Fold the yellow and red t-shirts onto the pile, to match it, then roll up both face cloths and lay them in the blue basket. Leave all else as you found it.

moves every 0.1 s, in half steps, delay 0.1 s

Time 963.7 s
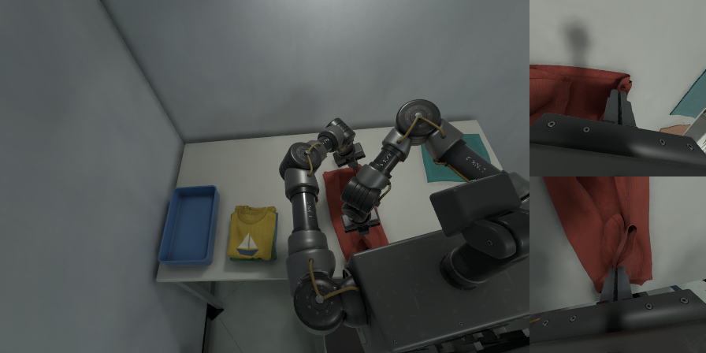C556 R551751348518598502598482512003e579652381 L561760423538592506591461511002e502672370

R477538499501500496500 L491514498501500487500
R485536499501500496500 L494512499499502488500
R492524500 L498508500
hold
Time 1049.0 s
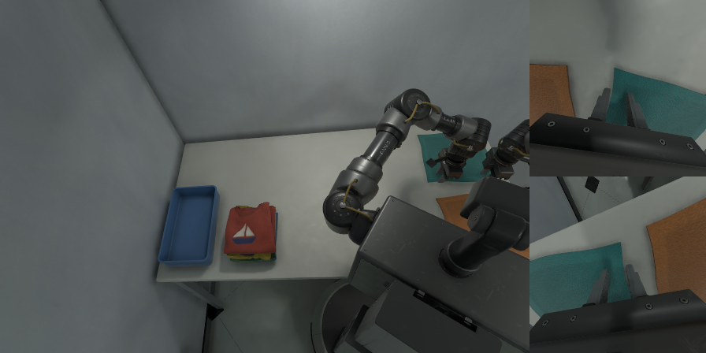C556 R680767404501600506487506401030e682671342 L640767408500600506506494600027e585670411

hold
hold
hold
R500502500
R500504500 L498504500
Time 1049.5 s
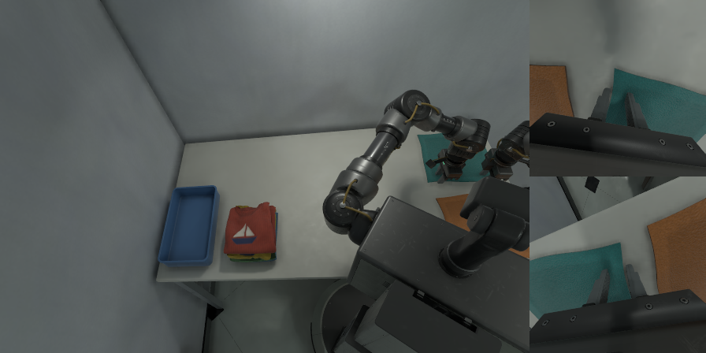C556 R680767404501600506488506401030e682672342 L640767408500600506506494600027e586671411

R500506500 L498506500
R500508500e500516502 L500508500
R500508500 L500508500
R500508498500502500500 L500508500
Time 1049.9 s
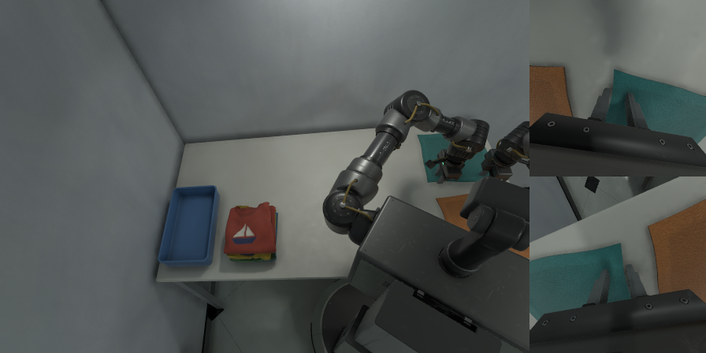C556 R680768404501600506488506401030e682674342 L640768408500600506506494600027e586671411

R502508498500502500497 L500508500
R502510498 L500508500
R500500500500500500500 L500500500
R500500500498500500500
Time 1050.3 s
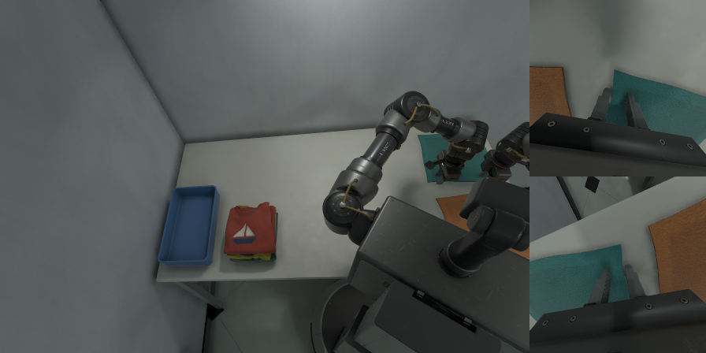C556 R680769404501600507487507401027e683675342 L640769408501600506506494600027e586672411

hold
hold
hold
hold
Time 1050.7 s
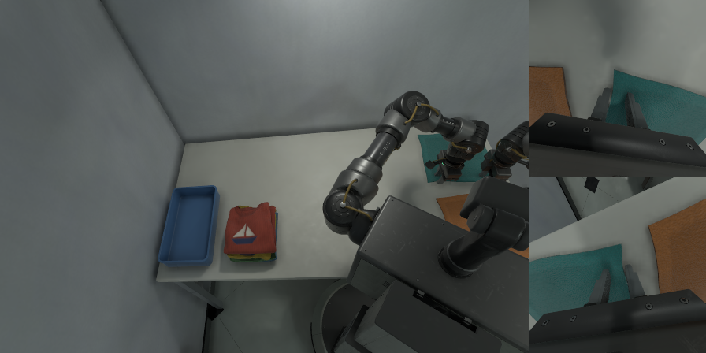C556 R680769404501600506487506401027e683675342 L640769408500600506506494600027e586672411

hold
R502502498 L500502500
R502504498 L502504500
hold
L500504500
R500506500 L500506500
R500506500498500500496 L500506500500500500496
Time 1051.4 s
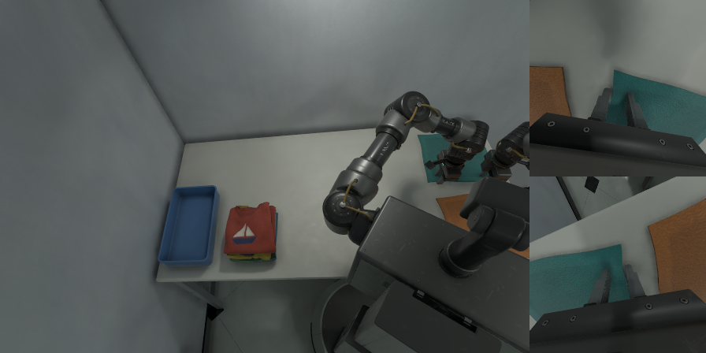C556 R680769404501600506487507401027e683675342 L640769408500600506506494600027e586672411

hold
hold
R502508500 L500506500498500500500
R502508500500500500496 L500506500498500500495
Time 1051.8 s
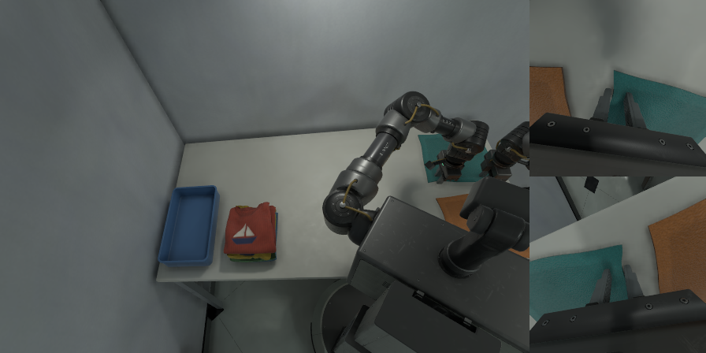C556 R680769404501600506487506401023e682675342 L640769408501600507506493600023e586672411

R500506500 L500506502
R500506500498500500497
hold
R502508502498500500496 L500506502498500500495
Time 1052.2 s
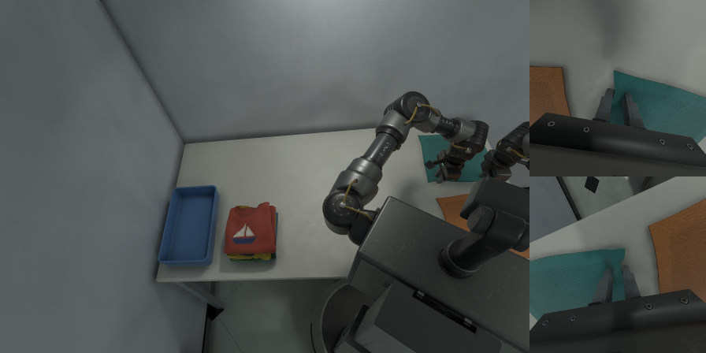C556 R680769404501600506487506401018e682675342 L640769408501600507506493600019e586672411

hold
R502508502500500500495 L500508502500500500495
hold
R502506502498500500497 L501506504500500500496
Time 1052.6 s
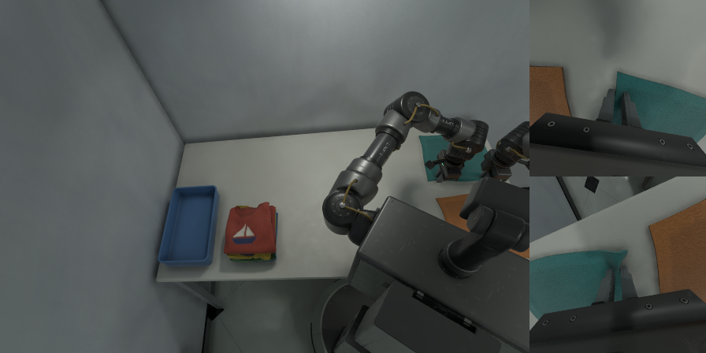C556 R680769404501600506487507401012e682675342 L640769408501600507506493600013e586672411

hold
R501508504498500500497 L499508504498500502497
hold
R502508502 L498508502500500502497
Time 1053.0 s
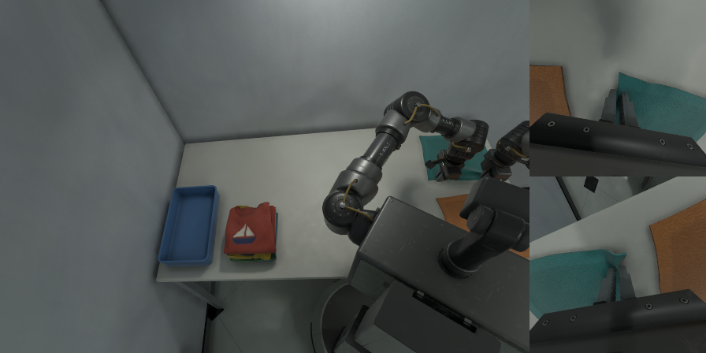C556 R680769404500600506487506401008e682675342 L640769408501600506506494600008e586672411

L498508502500500500500
R502508502500500498497 L498508502
hold
hold
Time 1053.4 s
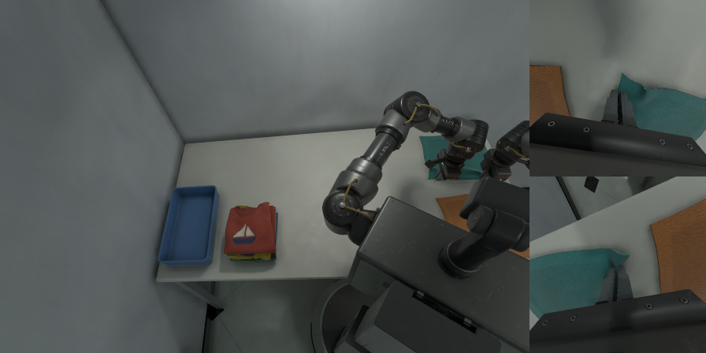C556 R680769404501600506487506401004e681675343 L640769409501600507506493600004e586672411

R504506501
R504506501500502500497
hold
L500506500498500500497
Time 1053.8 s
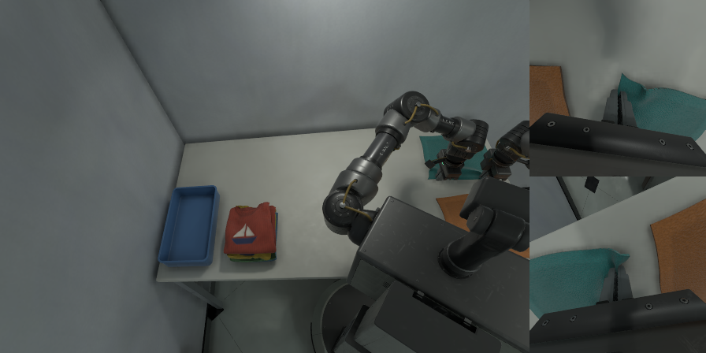C556 R680769404501600506487506401003e681675343 L640769409501600507506493600004e586672411

R504506499500500500505
hold
L498506500500500502505
hold
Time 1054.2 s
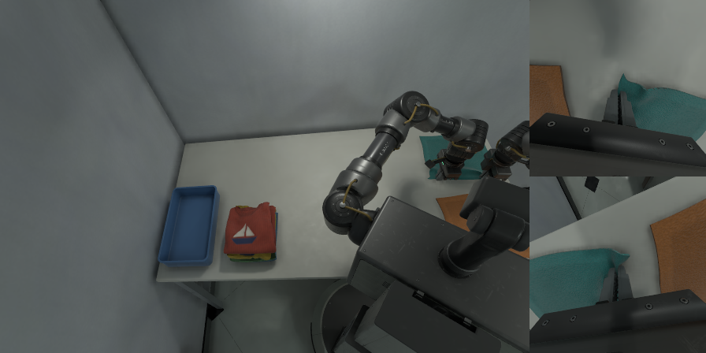C556 R680769404500600506487506401004e682675342 L641769409501600506506494600003e586672411

hold
R502500502 L498500502498502500500
R502494502500498498500 L498492502498504500500
R503482504500496498500 L498482502500506500500
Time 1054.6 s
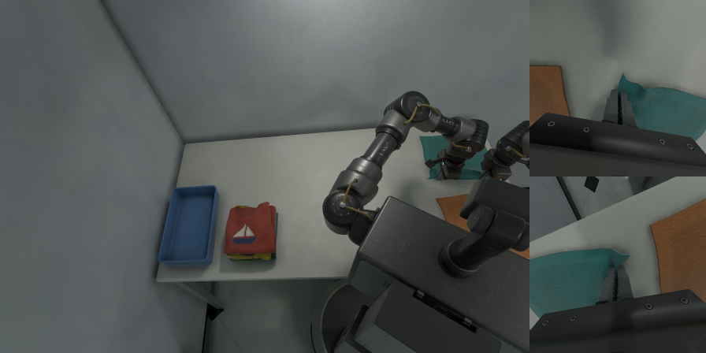C556 R680769404500600506487506401004e682675342 L641768409501600506507494600003e586672411

R503468504502496498500 L499470504502506502500
R502452508 L498452509
R503440514504500499500 L496440511504500501500
R503422522506500499500 L496424519
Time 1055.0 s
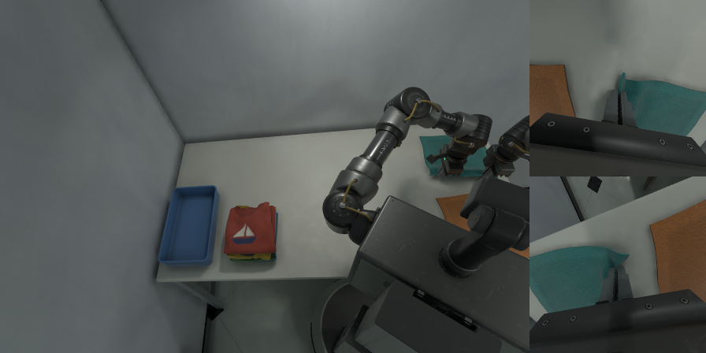C556 R680762406501600507489507401004e682672342 L641762410501600507510493599003e585668411

R501410524506500499500 L496414521504500501500
R500404520506500499500 L498406521504500501500e485432487
R499404516506502499500 L498406519506502501500
R502408508506506499500 L499410515506506499500e486432481
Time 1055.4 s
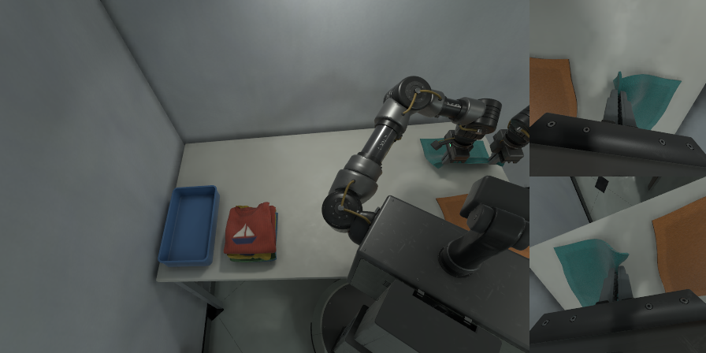C556 R680745410501599511489511401004e679662341 L640745414501599510510490599003e582657410

R502414500505510497500 L500416510506510499500e488430474
R501416494504512497500 L500418508506512501500e488430470
R499418488504512499500 L499420504506512501500e490440471
R501422485506514499500 L501426504504512499500e489450476
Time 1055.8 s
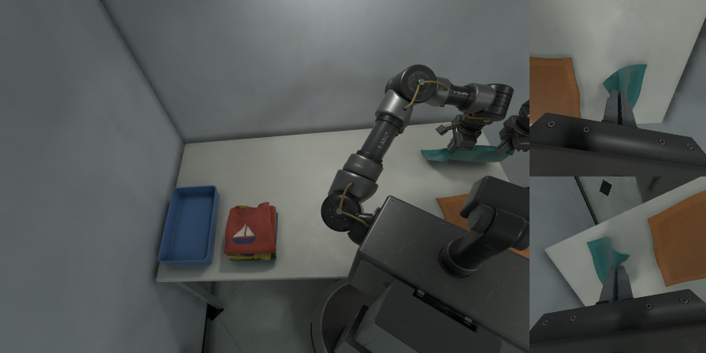C556 R680728410503599514484514402004e678652338 L640728416502599514516486598003e579643405

R500428482506516499500 L501432506504514499500e488458480
R499436476504520499500 L503438505504520499500e490462480
R498442470502526500500e504450469 L505444503504526499500
R496450464502530498500e504448462 L506454501504530499500
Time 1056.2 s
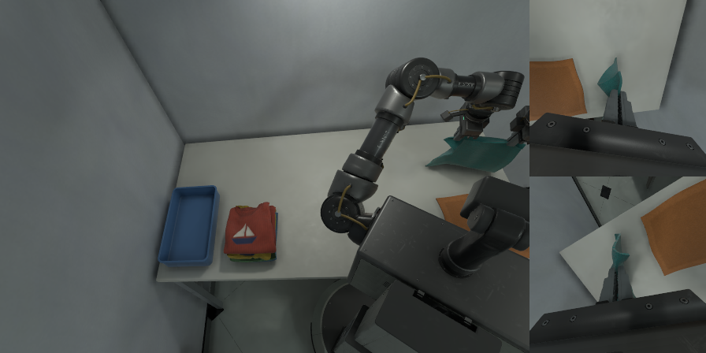C556 R679715406504598517473517405004e680643333 L641715417505599516527483595003e577634401

R495458458502532498500e509454463 L506464501502530500500
R493472458502530498500e511466467 L506474501502528500500
R492484463502528500500e508470472 L509484502502528500500
R491492467502528498500e505476476 L509492502504528499500
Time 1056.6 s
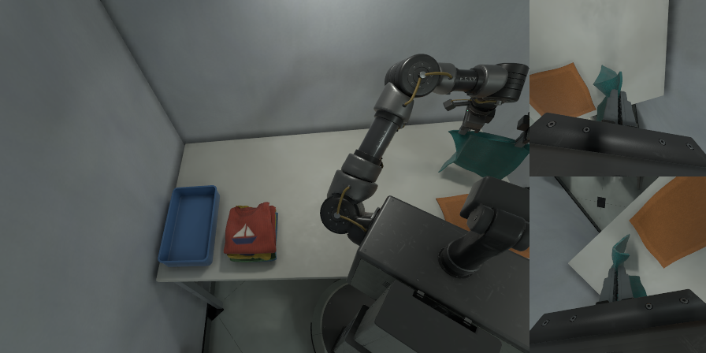C556 R678708399509598517455519413004e681634326 L642708417509598516545481587003e575629399

R491494469502528498500e506484480 L506496501504526499500
R494496479502518500500 L502498500502516500500
R498498490500508500500
hold
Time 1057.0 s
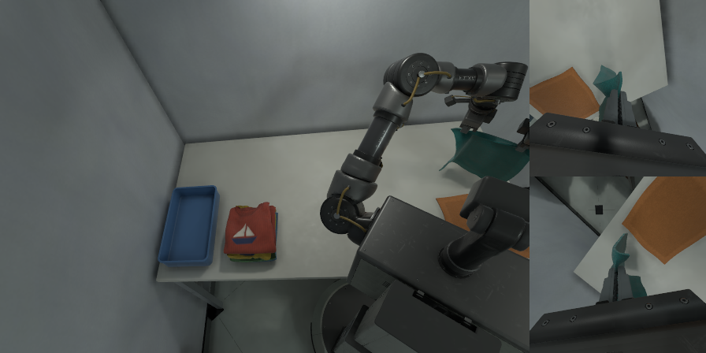C556 R676707394512598517443521421004e683631322 L643707417512598517557480579003e574628398

hold
hold
hold
hold
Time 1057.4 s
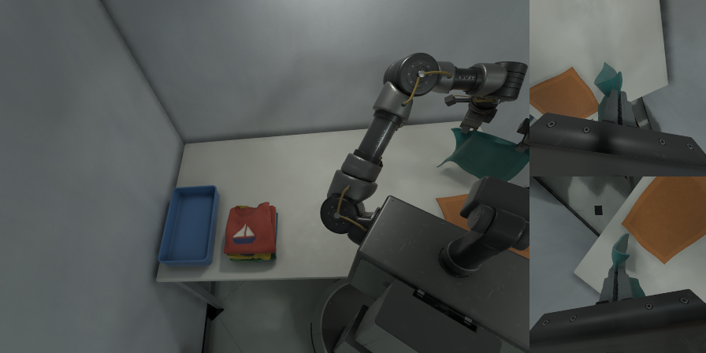C556 R676707394512598516442520421004e683631323 L644707417512598516557480579003e574628398

B500500506
B500500517
B500500532
R496498503 L495500503 B500500546
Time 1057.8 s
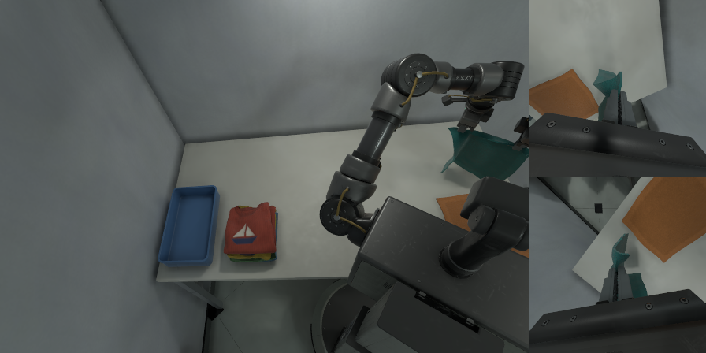C556 R673707396511598517445520419004e682631324 L640707419511598517555480581003e572628398

B500500558
L495500503 B500500567
R498500500 L496502501 B500500573
B500500576
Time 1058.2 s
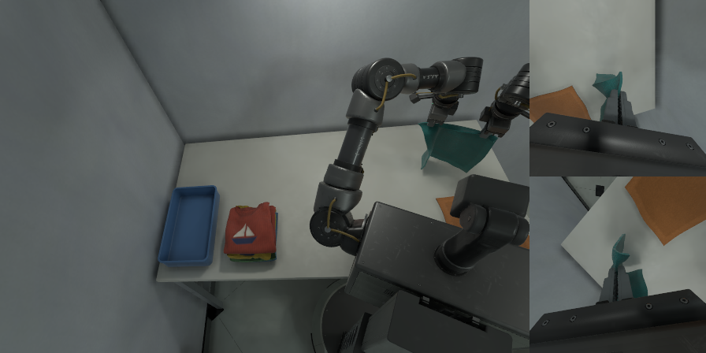C556 R656707410509598518457520412004e674631341 L619707428509598518543480588003e554628397

B500500578
L498500500 B500500578
B500500575
B500500568
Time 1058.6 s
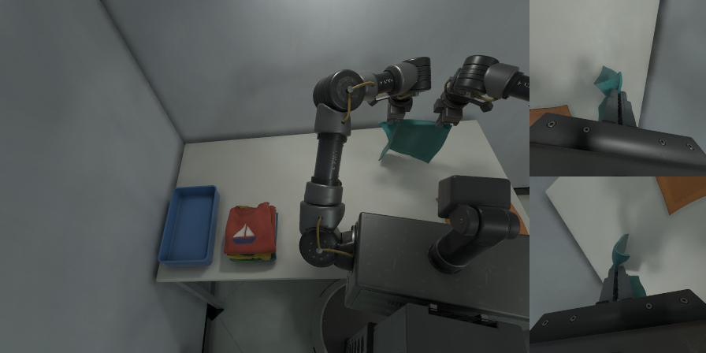C556 R622707427504598520480520404004e659631363 L582707435504598520520480596003e529628390

B500500560
B500500549
B500500536
R506500499 L504500499 B500500523
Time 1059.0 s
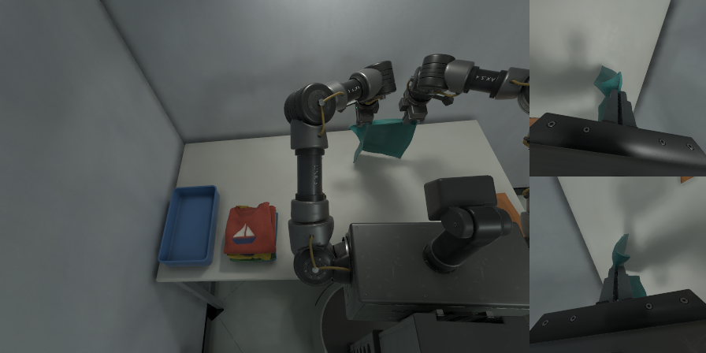C556 R597707433501598520495520402004e643631377 L557707435501598520504480598003e511628381

hold
R508500498 L504498499
R506500499 L504498499
hold
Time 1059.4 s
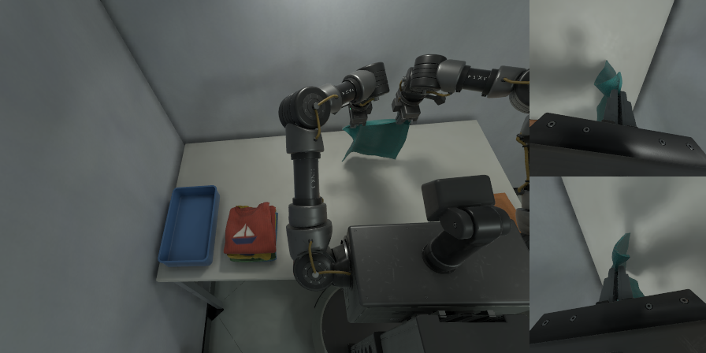C556 R594707434500598520498520402004e640631380 L554707434500598520501480598003e507628379

hold
hold
hold
hold
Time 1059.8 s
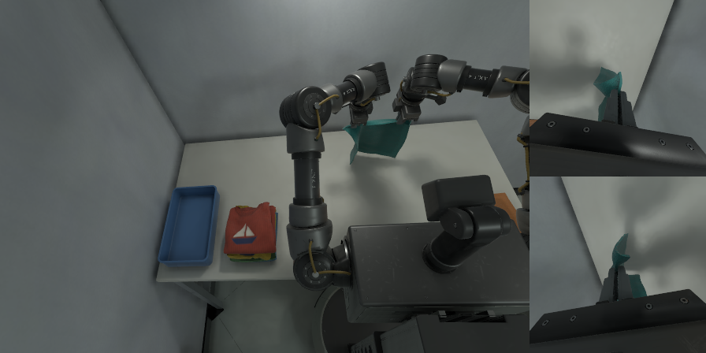C556 R594707434500598520498520402004e640631379 L554707434500598520501480598003e508628379

hold
hold
hold
hold
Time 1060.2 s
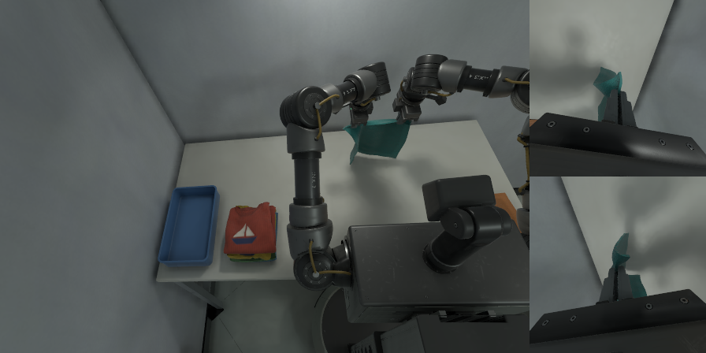C556 R594707434500598520498520402004e640631379 L554707434500598520501480598003e508628379

R500500500
hold
hold
hold
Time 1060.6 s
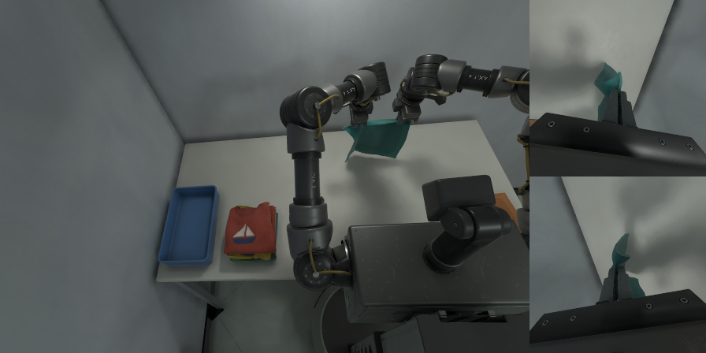C556 R594707434500598520498520402004e640631379 L554707434500598520501480598003e508628379

hold
hold
hold
hold
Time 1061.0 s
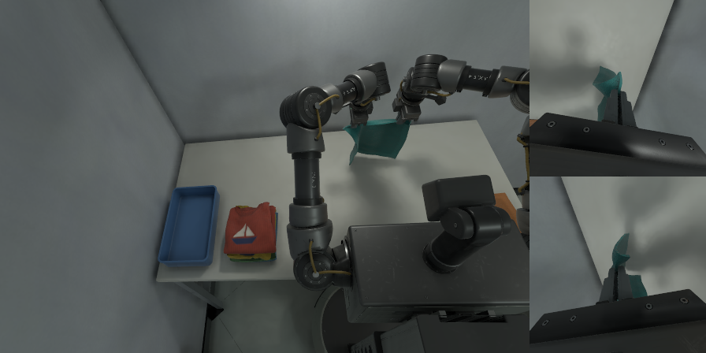C556 R594707434500598520498520402004e640631379 L554707434500598520501480598003e508628379

hold
hold
hold
hold
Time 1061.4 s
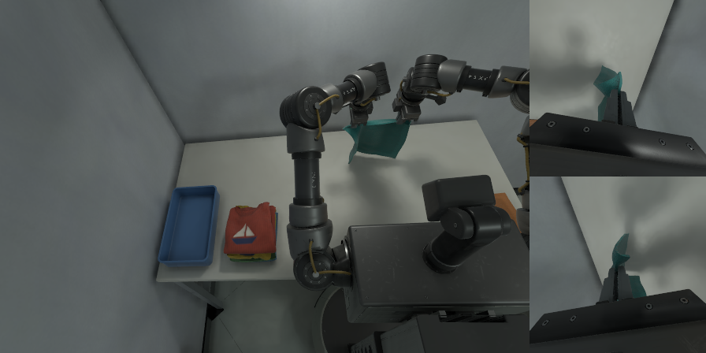C556 R594707434500598520498520402004e640631379 L554707434500598520501480598003e508628379

hold
hold
hold
R500496471496500501500e505482487 L501496473496500501500
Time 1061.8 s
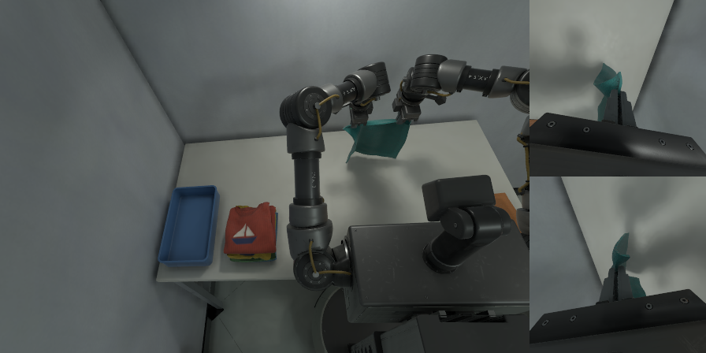C556 R594707434500598520498520402004e640631379 L554707434500598520501480598003e508628379

R501492445490500500500e514472479 L501494447490500500500
R502490424488500501500e520472479 L501490426488502501500
R500490422488500501500 L498490425488502501500
R500494424488502501500 L499494427488502501500
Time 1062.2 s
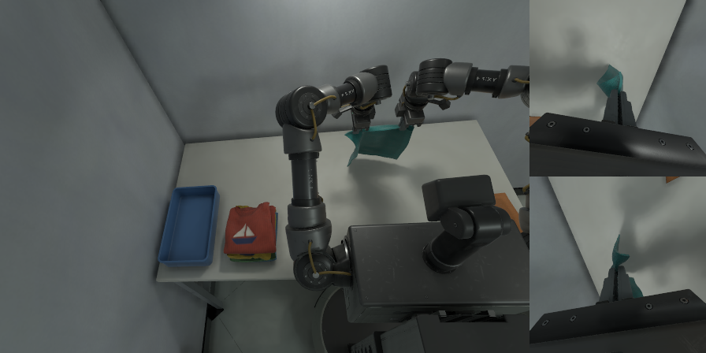C556 R594706423500599515498515401004e643627376 L554706424500599515502485599003e505626377

R499496427485502499500e517480482 L499496429486500501500
R498498425485500499500e512474477 L499498427486500501500
R498496421485500499500e514478479 L498498423486500501500
R498498413486500501500e521488485 L496498415485502499500
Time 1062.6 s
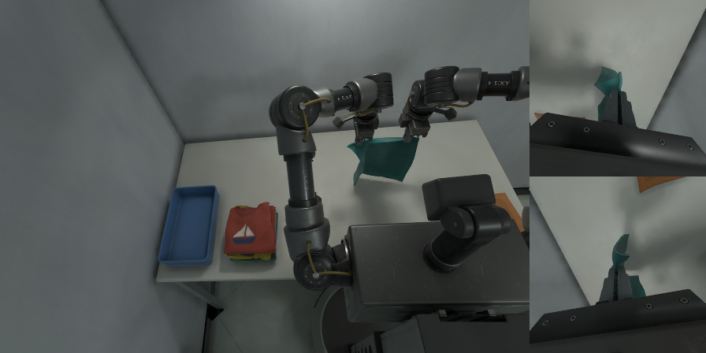C556 R594705409500600506497506400004e646623373 L554705410500600507503493600003e501624375

R497498409484500501500e524494489 L498498411484502499500
R498500402482500502500e525496491 L498500404484500501500
R497500400482500500500 L497500400484500501500
R498500402484500499500 L496500403484500501500
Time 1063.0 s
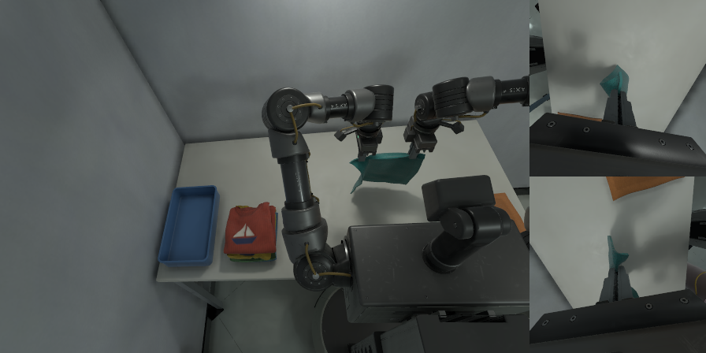C556 R594705391500600496497496400004e651621370 L554705392500600497503503600003e496623374

R498500411484500499500 L496500411482500500500e479500498
R497500427482500502500 L496500425482500500500
R499504447482500502500 L499504445482500500500
R499522465480500500500 L499522465480500502500
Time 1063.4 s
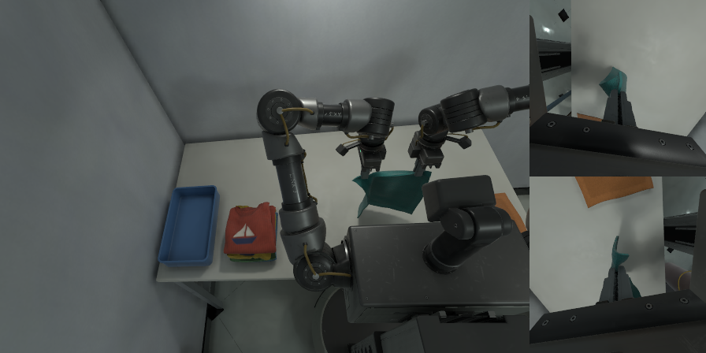C556 R593705374499599486497486401004e655622370 L553705375500599487503513599003e492623373

R498540482482500500500e499544535 L501542484480500502500
R500552508485500499500 L500552508486500501500
R501554533 L501556533
R501556553 L501554553
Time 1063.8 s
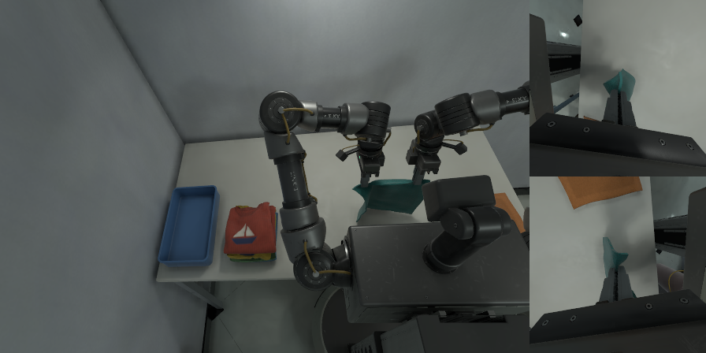C556 R593713373500597476497476403004e655629375 L553713374499597476503524597003e492629378

R502556567 L502556567
R504562577504500501500 L502562577504500499500
R503570583 L503570581e528538527
R503576583506500501500 L503574583506500501500
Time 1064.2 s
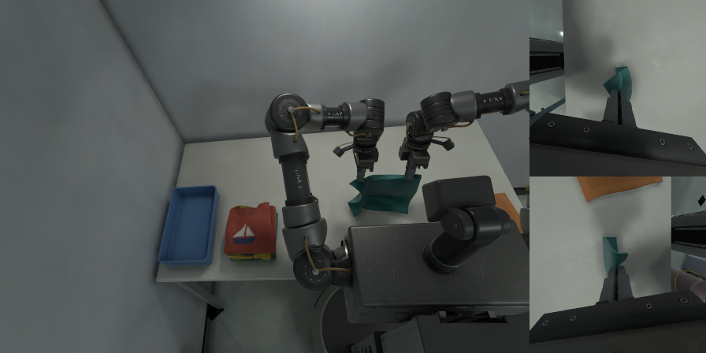C556 R593724386499597476497476403004e652637382 L554724387499597476503524597003e496637384

R504578585508500498500 L504576585508500500500
R504576585508500498500e467544525 L502576585508500500500
R501572584508500500500e466542522 L501574584508500500500
R503570581510500500500 L501572582510500500500
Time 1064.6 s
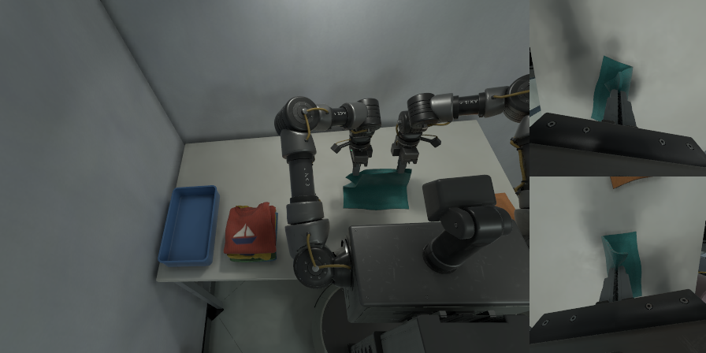C556 R594739402500598479497479402004e646646387 L554739403499598480503520598003e502646389

R502568579510500500500 L502568579510500500500
R504564577510500500500 L504564577510500500500
R502562575510500500500 L502562575508500500500
R502556569510500500500 L502556569510500498500
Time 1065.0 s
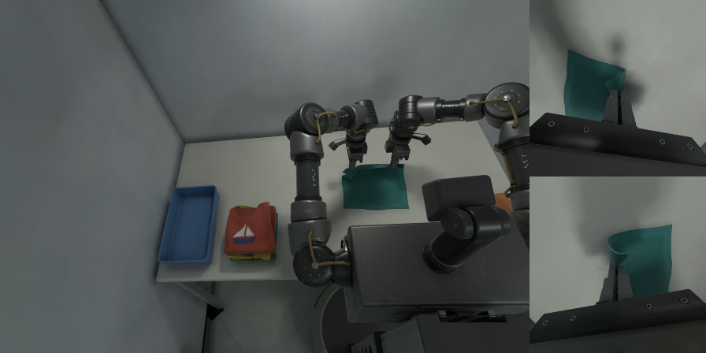C556 R594751416499599484497484401004e640656391 L554751417499599484503516599003e509656393

R501548561508500500500 L503548563510500498500
R502538549508500498500 L500538549508500500500
R502530538508500498500 L502530538508500500500
R501520526508500500500 L501520526
